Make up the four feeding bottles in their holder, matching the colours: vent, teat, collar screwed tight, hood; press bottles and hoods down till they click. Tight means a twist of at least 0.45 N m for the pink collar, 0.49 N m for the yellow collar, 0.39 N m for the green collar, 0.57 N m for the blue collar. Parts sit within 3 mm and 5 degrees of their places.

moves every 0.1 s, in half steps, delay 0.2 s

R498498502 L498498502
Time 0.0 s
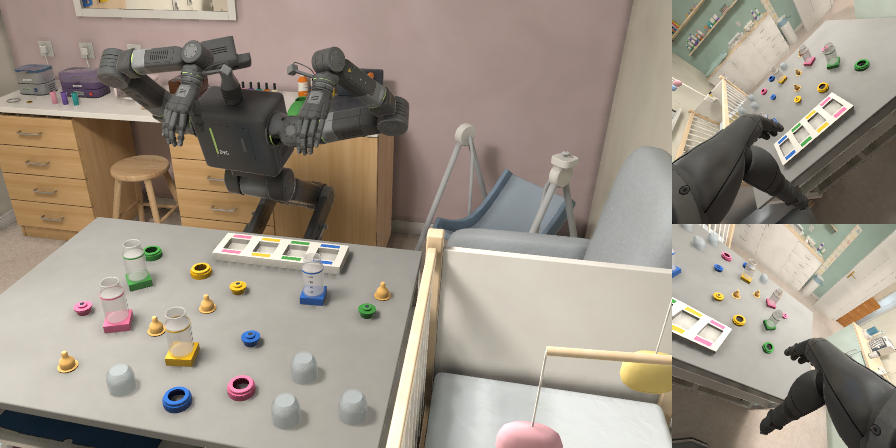C528 R396644653500600500463500407096t515488623i521606624m504606625r487607622l472604602e332610706 L481645636500600500537500593096t515512623i521394624m504394625r487393622l472396602e541645691

hold
Ri501500500r500489501l500498501
R500498504i502500500m501500500r500458494l502476507 L500496504
Ri502500500m502500500r502437467l506446496
Rm502500500r503450448l507439468
Rl505462455
Rl501489465 L498498502
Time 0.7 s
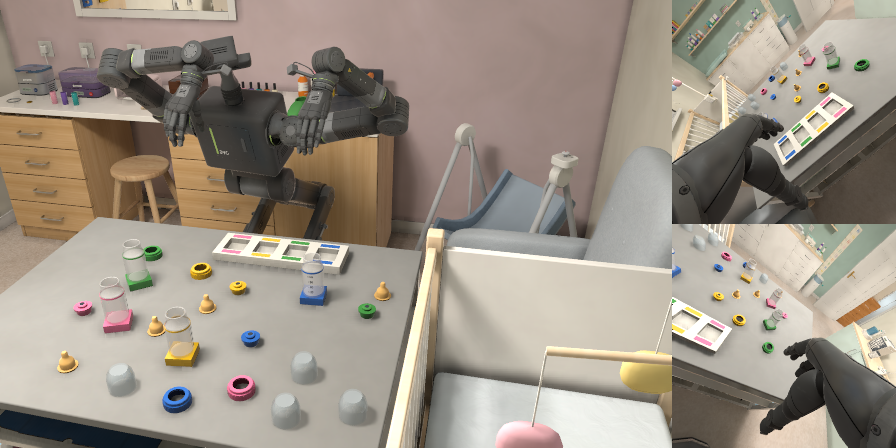C528 R396644653500600500463500407096t515488623i523605624m505606625r488562613l474576609e332610706 L481645636500600500537500593096t515512623i521394624m504394625r487393622l472396602e541645691

Rl500500486
Rr500501495l501500495
R500490504l501501496 L500490504
R500472508498500500500l500501497e502492494 L502472508498500500500e503472516
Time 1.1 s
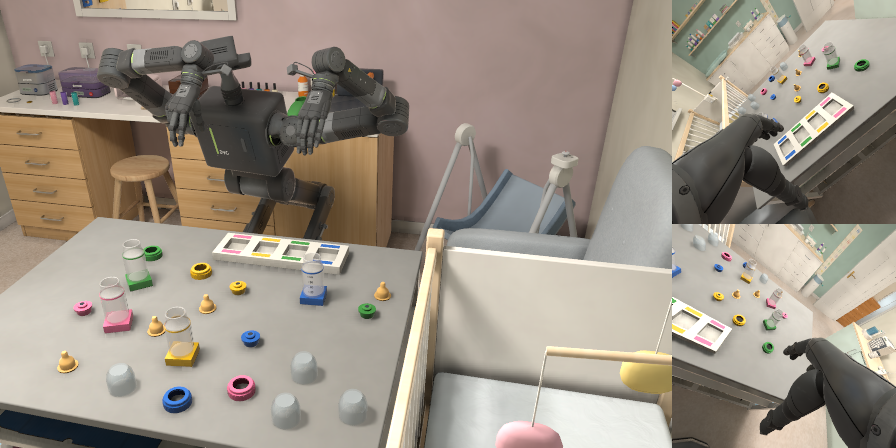C528 R396644653500600500463500407096t515488623i523606624m506606625r490540571l478538563e332609706 L481645636500600500537500593096t515512623i521394624m504394625r487393622l472396602e541645691

R502454510r500500499l500501499e504478494 L502454510e507444528
R502440510e508464500 L500438510e509422536
R500442506e510462502 L498442506e505420532
R498450500500500500500e508466502 L498448500500500500500e503426528
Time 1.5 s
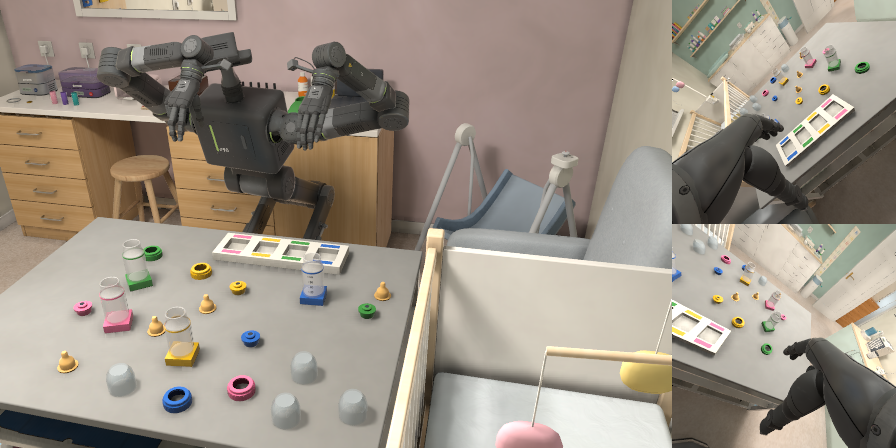C528 R396639654500600499463499407096t515488623i523606624m506606625r490541566l479539560e333607706 L482640637500600499537500593096t515512623i521394624m504394625r487393622l472396602e542639695

R496458496e506466504 L498458496e505434524
R496464498e506466504 L498462498e505438520
R496470498e504468504 L496468498e505444516
R496486498502500500500e502484498 L496482498500500500500e504462508
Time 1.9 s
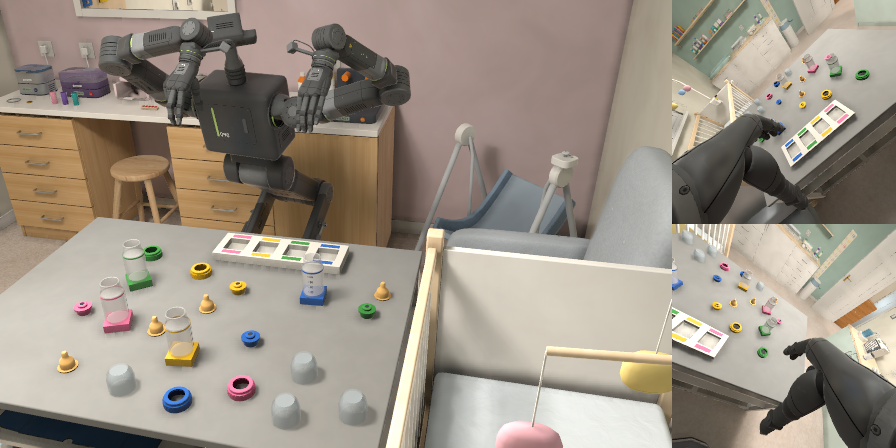C528 R396629654500600499463499407096t515488623i523606624m506606625r490540566l479539560e334600707 L482629637500600499537500593096t515512623i521394624m504394625r487393622l472396602e542623701

R496498498 L496498498
R498502498
hold
L498494502500500500500
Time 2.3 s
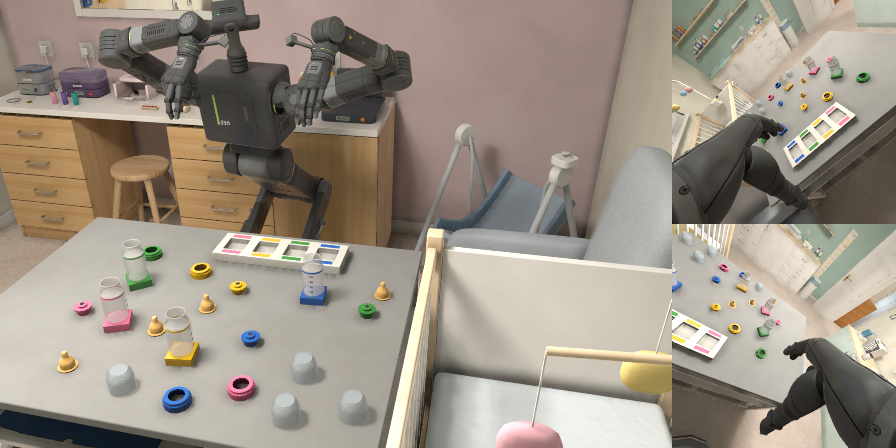C528 R396625654500600501463500407096t515488623i523606624m506606625r490540566l479539560e334596707 L481625636500600500537500593096t515512623i521394624m504394625r487393622l472396602e543614703

hold
B501500501
B504501507
B509502518
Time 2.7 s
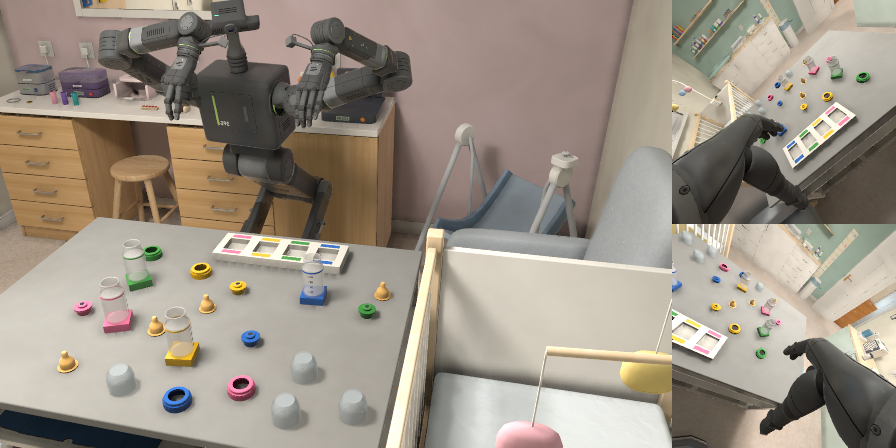C528 R396625653500600501463500407096t515488623i523606624m506606625r490540566l479539560e334596707 L481626636500600500537500593096t515512623i521394624m504394625r487393622l472396602e543614703

B516504530
B522506541
B528508551
B532509559
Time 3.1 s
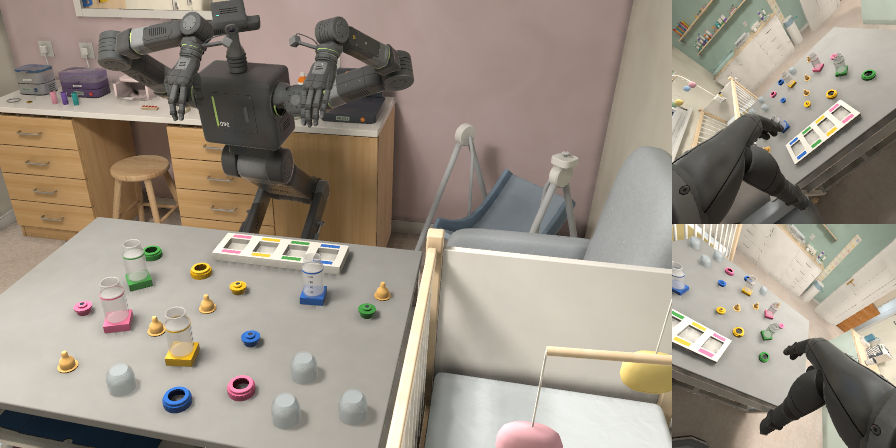C528 R400625649500600500467500406096t515488623i523606624m506606625r490540566l479539560e336596700 L486625636500600500533500594096t515512623i521394624m504394625r487393622l472396602e545614705

B536511567
B539512574
B542513579
B543513582
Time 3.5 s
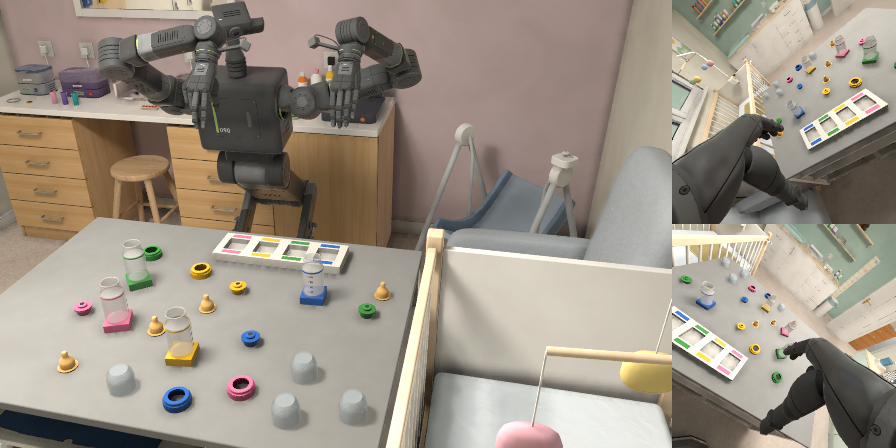C528 R417625633500600500483500401096t515488623i523606624m506606625r490540566l479539560e346596673 L504626634500600500517500599096t515512623i521394624m504394625r487393622l472396602e551615712

B544514583
B544514583
B544514582
B541513578
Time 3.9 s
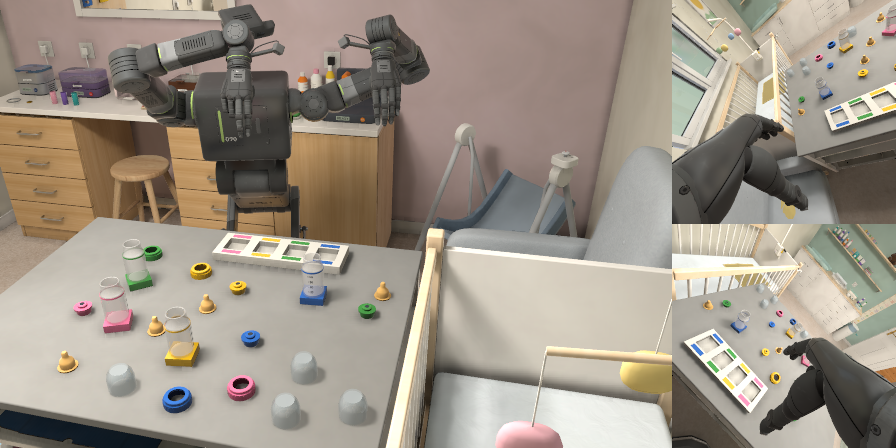C528 R446625617499600500506500400096t515488623i523606624m506606625r490540566l479539560e367596640 L530626638500600500494500600096t515512623i521394624m504394625r487393622l472396602e558615725

B538512572
B535510566
B531509557
R496498500500500498500 B525507547
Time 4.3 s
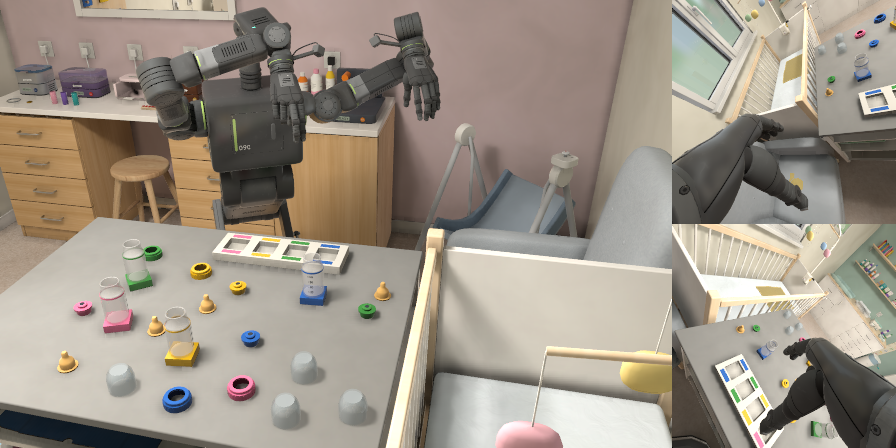C528 R477625608499600500528500404096t515488623i523606624m506606625r490540566l479539560e395596612 L554626647500600500471500596096t515512623i521394624m504394625r487393622l472396602e561615738

B520505537
B514503526
R494496504 B508502516
hold
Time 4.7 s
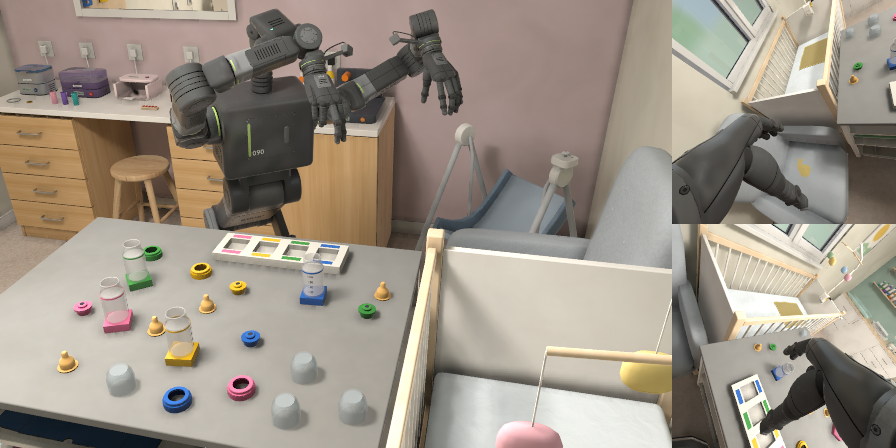C528 R497626605500600500542500409096t515488623i523606624m506606625r490540566l479539560e415596598 L568626655500600500458500591096t515512623i521394624m504394625r487393622l472396602e562614747

hold
hold
hold
hold
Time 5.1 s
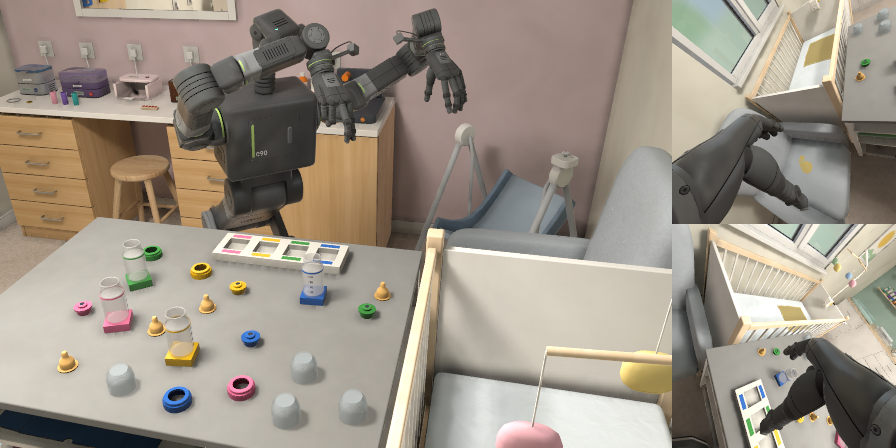C528 R501625606500600500544500410096t515488623i523606624m506606625r490540566l479539560e419596596 L570626658500600500456500590096t515512623i521394624m504394625r487393622l472396602e562614748

hold
hold
hold
R492500500t500502501i500495501m500498500
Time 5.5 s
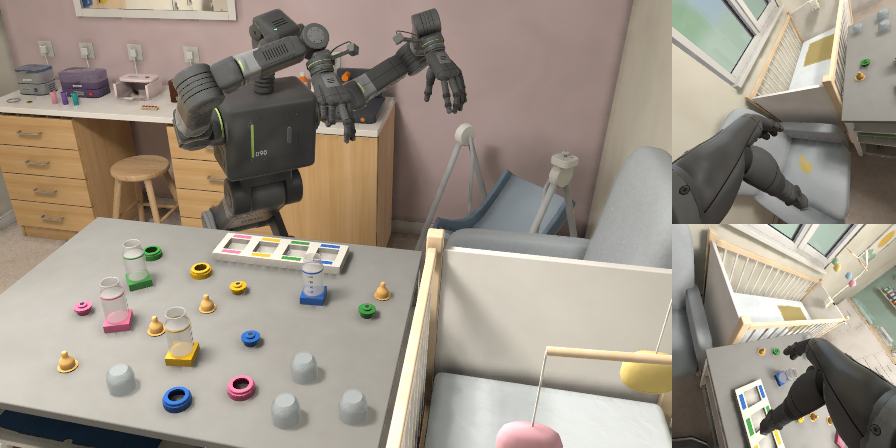C528 R501625606500600500544500410096t515488623i523606624m506606625r490540566l479539560e419596596 L570626658500600500456500590096t515512623i521394624m504394625r487393622l472396602e562614748

R482504497t500507501i500489501m500492500e482490501 L494498498
R460512488t500511501i501486501m500488500e454486496 L492498496
R435520481t500513501i501489500m500488500 L490498496498498498500
R409532474t500505500i500496500m500495500 L488496494
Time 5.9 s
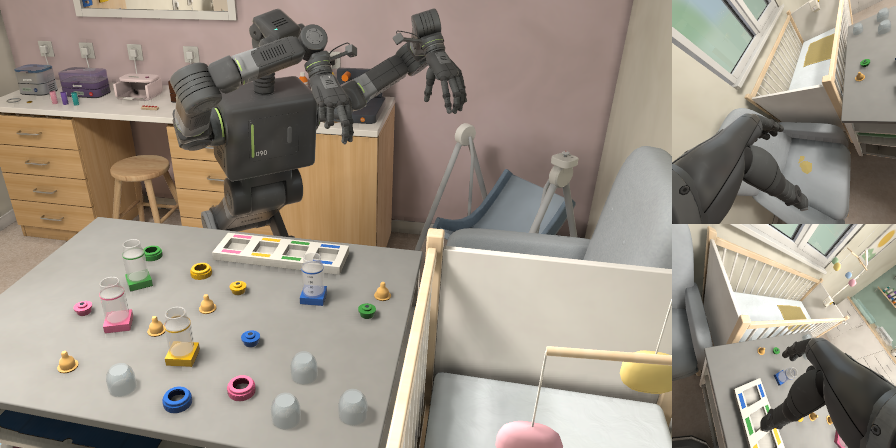C528 R499626605500600500545500410091t515493624i523597626m506601625r490540566l479539560e417596596 L570626657500600500456500590096t515512623i521394624m504394625r487393622l472396602e562614748

R391542470t500505500i500498500m500495500 L486496491498496498500
R383544467t500505500i500498500m500497500 L484496489498496498500
R379544465t501523499i499489500m500489499r500500498l500500498 L482498487496496498500
R381542467t500504500i500499500m500498500r500499500l500500499 L482498487496496498500
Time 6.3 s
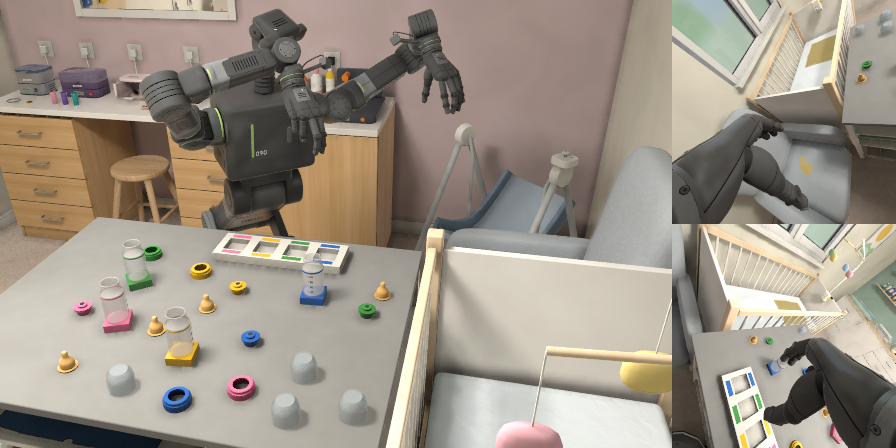C528 R480633600500600500544500410073t515502624i524589626m506592625r490540566l479539560e400598590 L568626656501600499454501589096t515512623i521394624m504394625r487393622l472396602e561613748

R383544467t500496500i500503500l500500501e376550503 L481498487496496498500
R383544467r500500501l500500501 L479498485496494498500
R381544465 L479498483496494498500
R379546465 L477496483496494498500
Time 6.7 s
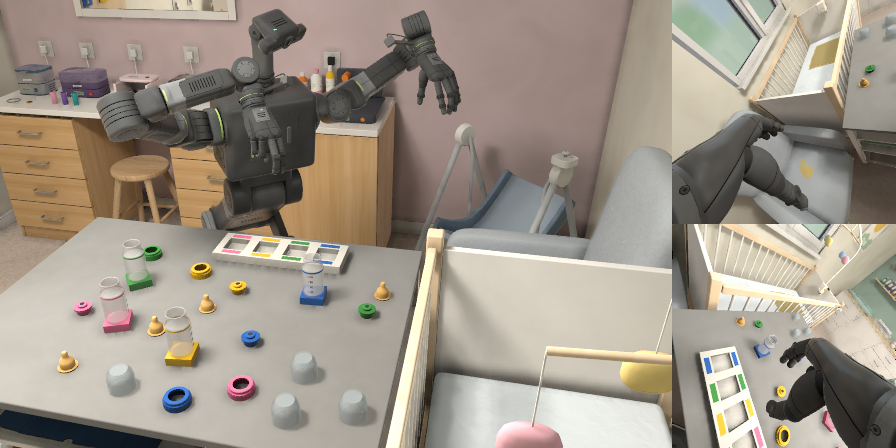C528 R457643593501600500544500410065t515508625i524588626m506588625r490540566l479539560e375609588 L565626653503600496451504587096t515512623i521394624m504394625r487393622l472396602e560610748

R381546465 L477498481496494498500
R381544465 L477498481496494498500
R383544465500502500500 L477498483496494498500
R383544467 L477498483494494496500
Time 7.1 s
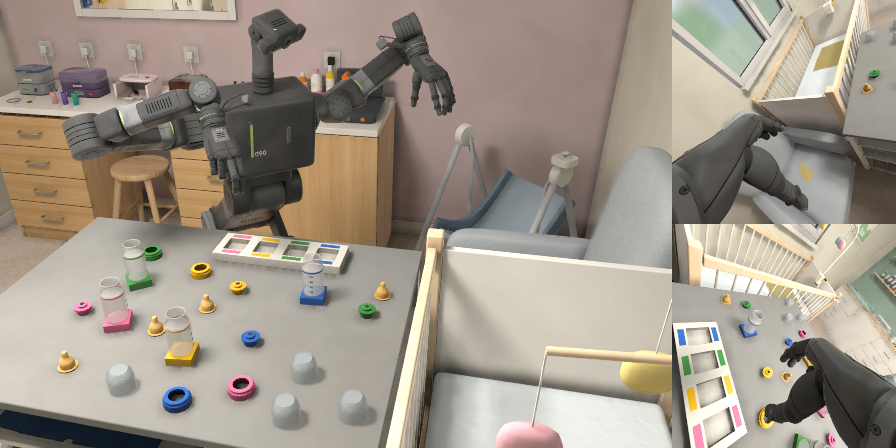C528 R432652586500600500545500411068t515505625i524589626m506589625r490540566l479539560e348624595 L561626649504600494447508585096t515512623i521394624m504394625r487393622l472396602e558605747

R381546467 L479498481494494496500
R383544465 L479498481496494498500
R381544463 L481500483496494498500
R381544465e456542610 L481500483496494498500
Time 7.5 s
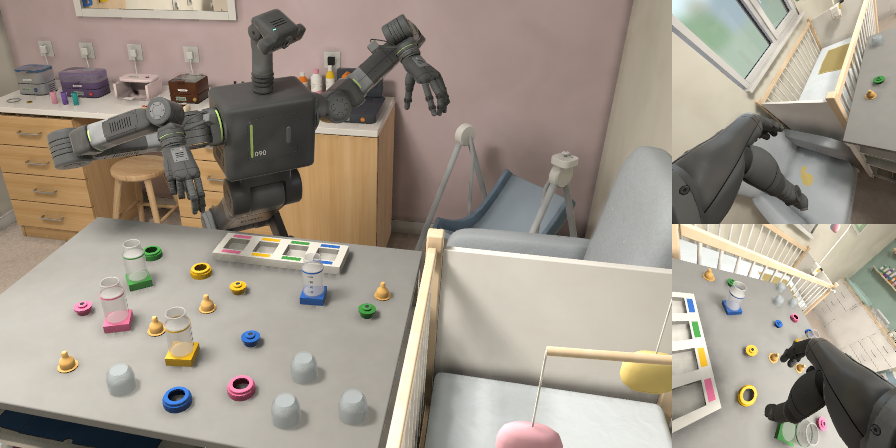C528 R409662579501600500544500410068t515505625i524589626m506589625r490540566l479539560e327639615 L556625645507599491444512582096t515512623i521394624m504394625r487393622l472396602e556600746

R387544467e470538597 L483500485496496498500
R397540470e481530581 L485500485496496498500
R411536472e487520564 L487500485496496500500
R439524482 L488500488498496500500
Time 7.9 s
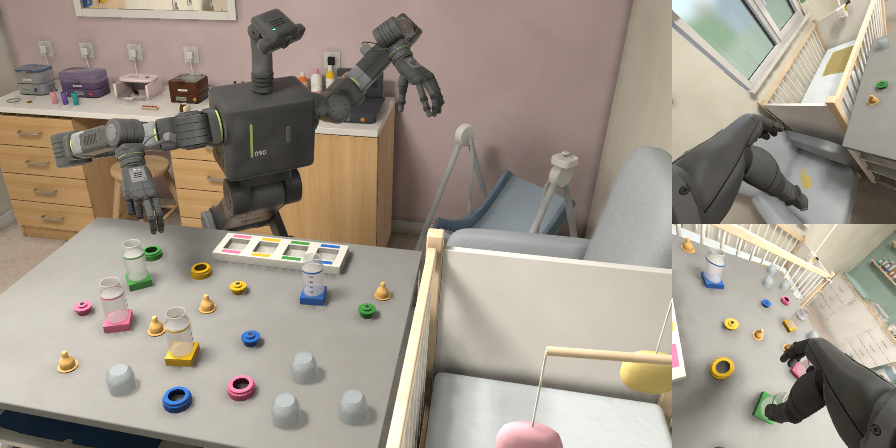C528 R385671572501600500544500410068t515505625i524589626m506589625r490540566l479539560e317648638 L552625642509599488442515580096t515512623i521394624m504394625r487393622l472396602e553595743

R464514489 L490500490498496500500
R486504493 L494500492
L496500492498498500500
L498500494
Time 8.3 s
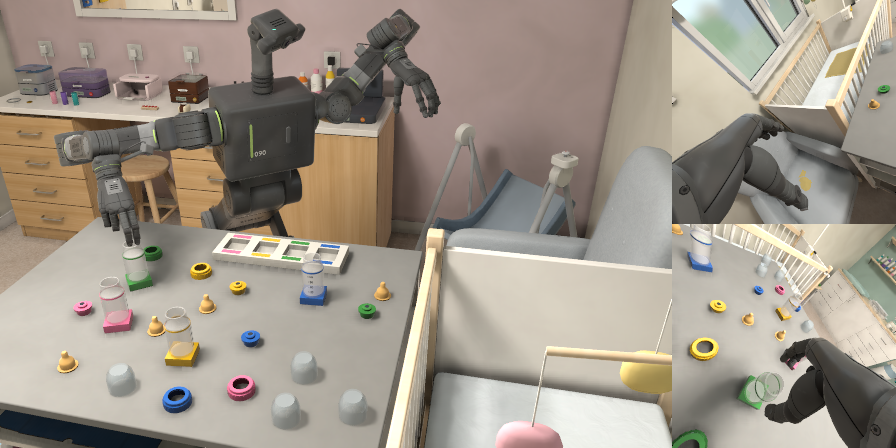C528 R373676568501600500544500410068t515505625i524589626m506589625r490540566l479539560e315651648 L549625640510599487439517578096t515512623i521394624m504394625r487393622l472396602e550591742

hold
L500500498
hold
hold
hold
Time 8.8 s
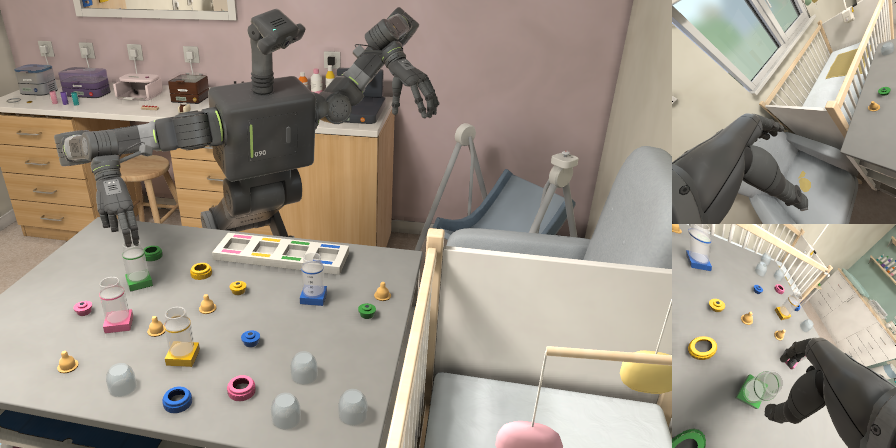C528 R373676568501600500544500410068t515505625i524589626m506589625r490540566l479539560e315651648 L548625639510599486439517577096t515512623i521394624m504394625r487393622l472396602e550590741

hold
hold
R504496498 L504498500
hold
hold
L504500498
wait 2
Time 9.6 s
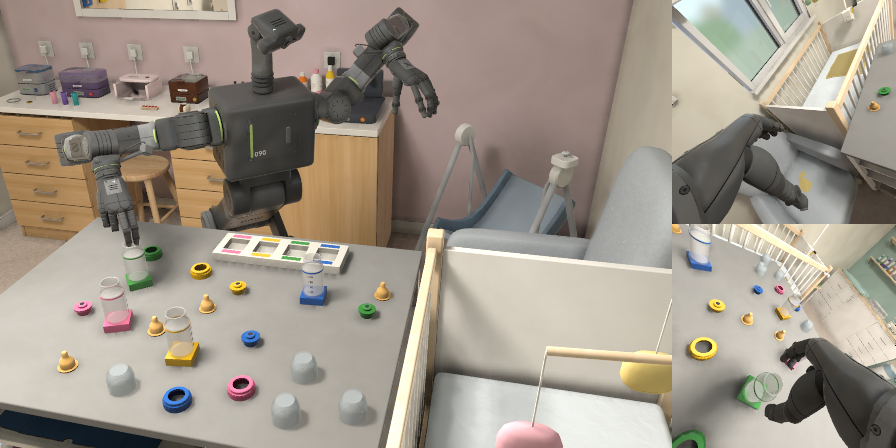C528 R373676568501600500544500410068t515505625i524589626m506589625r490540566l479539560e315651648 L548625639510599486439517577096t515512623i521394624m504394625r487393622l472396602e550590741

R502516500500500502500t500504500i500496500m500495500
R502534498
R502552498t500504500i500496500m500495500
R502558498t500504500i500496500m500495500
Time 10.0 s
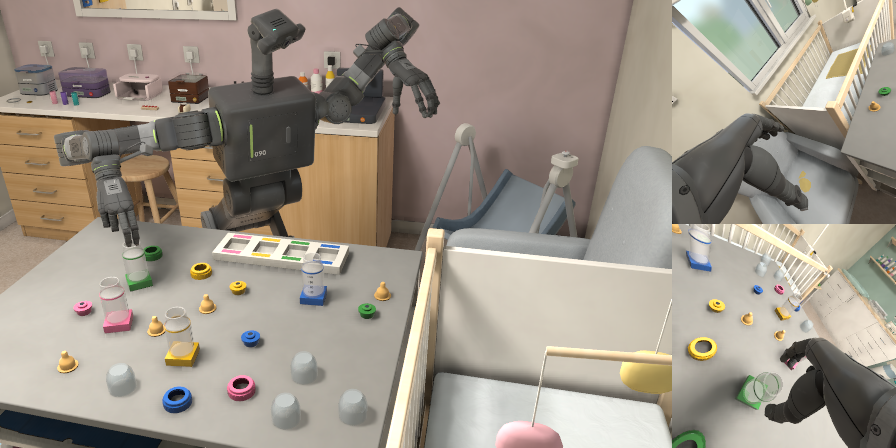C528 R373676568500600500544500410067t515506625i524588626m506588625r490540566l479539560e315650648 L549625639510599486439517577096t515512623i521394624m504394625r487393622l472396602e550590741

R502554500i500496500m500495500e500506510
R502540500t499504500i500496500m500495500
R502520498t499504500i500495500m500495500
R502510500t500504500i500495500m500495500
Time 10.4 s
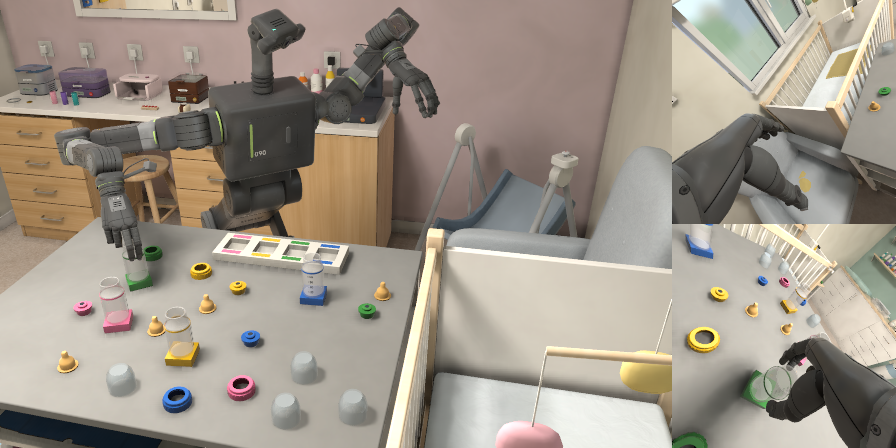C528 R373688568500600500544501410056t516511625i524582626m506581625r490540566l479539560e315650650 L549625639510599486439517577096t515512623i521394624m504394625r487393622l472396602e550590741

Rt500504500i500495500m501500500
Rt500499500i500494500m500501500
Rt500505499i500497499m500497499
Rt501516498i499493499m500491498r500500498l500500498
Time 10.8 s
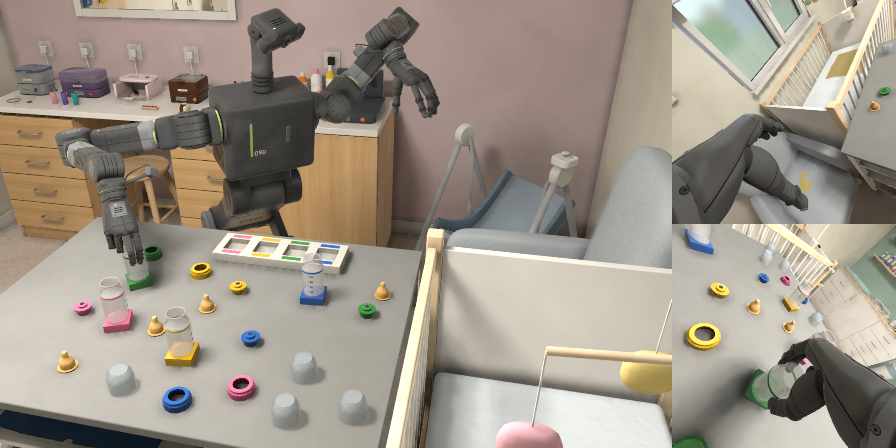C528 R373690568500600500544500410048t515514625i524577626m506578626r490540565l479539560e315651651 L549625639510599486439517577096t515512623i521394624m504394625r487393622l472396602e550589741

R502498500t502526495i499488498m500487497r500500497l501500497
R506490502t502528494i499487498m500487497
R524474505500496500500t502528493i499485497m499485496r500500497l501501497
R546462512500488500500i498485497r500500497 L502500500
R577460521500480500500l500500498
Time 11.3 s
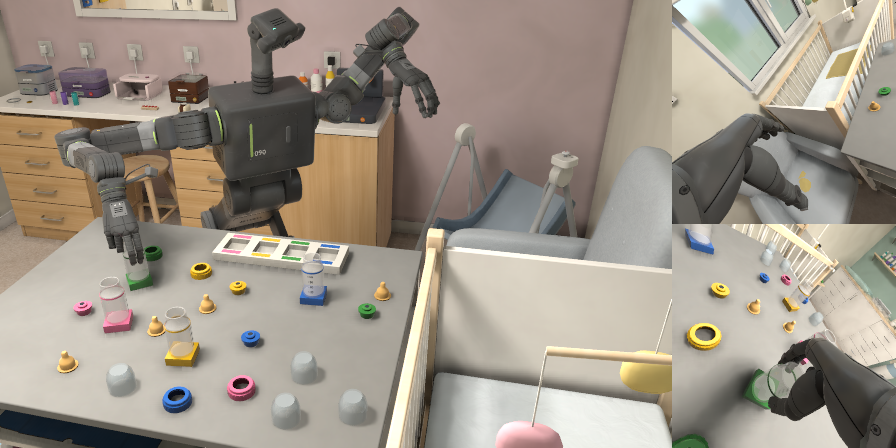C528 R373690568500600500544500410044t515517624i524576625m506576625r490540563l479539557e315651651 L549625639510599486439517577096t515512623i521394624m504394625r487393622l472396602e550590741

R605462528500474500500r500500497l500500498e511488436
R625472533500470500500e517484417
R631480533500468500500r500501497l500501498e526478405
R635488535500466500500
